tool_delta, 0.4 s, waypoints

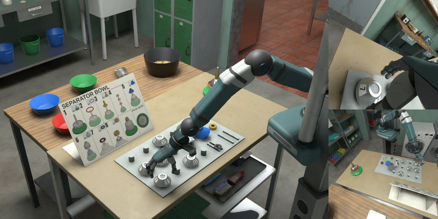R -10 1095 1177, 0 100 0, -98 0 -19, 77, tips 16 1 125, 24 93 125, 7 93 125. Base. Camera 1158, 0 55 83, 100 0 0

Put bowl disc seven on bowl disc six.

R505500537499500499500t500500500i500500500m500500500 B500500500
